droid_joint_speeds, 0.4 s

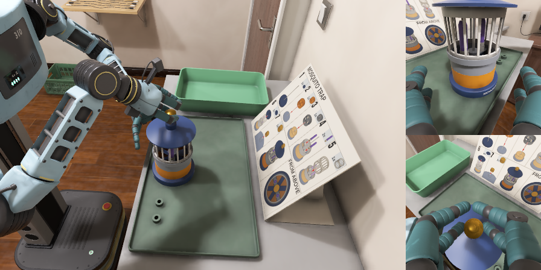R joints 48 38 -33 117 -122 78 -77, 546 -90 250, 58 50 -64, 65 -76 0, 1, tips 18 -11 127, 19 6 126, -19 20 131, -19 -20 130. L joints 24 42 -58 114 -161 13 -67, 482 -20 83, 59 -78 -21, -80 -60 0, 112, tips 19 72 127, 19 -72 128, -19 -71 128, -19 72 128. Torso joints 701. Base. Camera 629 -642 673, -1 73 -68, 100 4 4

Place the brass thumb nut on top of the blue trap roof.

[-0.06, 0.02, -0.02, 0.01, -0.03, -0.06, -0.01, 0.99, 0.000, 0.000, 0.000, 0.000, 0.000, 0.000, 0.000, 0.000, 0.000, 0.000, 0.000, 0.000, 0.00, 0.00, 0.00, 0.00, 0.00, 0.00, 0.00, 0.00, 0.000, 0.000, 0.000, 0.000, 0.000, 0.000, 0.000, 0.000, 0.000, 0.000, 0.000, 0.000, 0.000, 0.000, 0.000, 0.000]
